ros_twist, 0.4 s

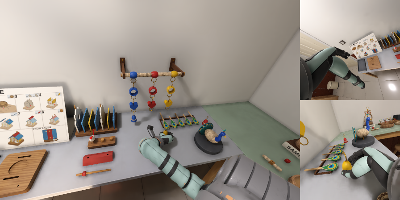R 368 -456 44, 60 -60 -53, -71 -70 0, 24, tips 13 20 104, 17 54 105, 4 57 106. L 392 201 634, 0 0 -100, -100 0 0, 81, tips 13 10 103, 18 -89 104, 3 -89 105. Base. Head -41 31. Camera 119 -59 600, 58 -57 -58, -66 -75 7

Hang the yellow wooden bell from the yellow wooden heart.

right_twist: {linear: {x: 0.021, y: -0.008, z: 0.071}, angular: {x: -0.51, y: -0.42, z: 0.61}}
right_gripper: {position: 0.009}
right_thumb: {thumb_x: 0.000, thumb_y: 0.000, thumb_z: 0.000}
right_index: {index_x: 0.000, index_y: 0.000, index_z: 0.000}
right_middle: {middle_x: 0.000, middle_y: 0.000, middle_z: 0.000}
left_twist: {linear: {x: 0.000, y: 0.000, z: 0.000}, angular: {x: 0.00, y: 0.00, z: 0.00}}
left_gripper: {position: 0.081}
left_thumb: {thumb_x: 0.000, thumb_y: 0.000, thumb_z: 0.000}
left_index: {index_x: 0.000, index_y: 0.000, index_z: 0.000}
left_middle: {middle_x: 0.000, middle_y: 0.000, middle_z: 0.000}
cmd_vel: {linear: {x: 0.000, y: 0.000}, angular: {z: 0.000}}
head: {pan: 0.00, tilt: 0.00}
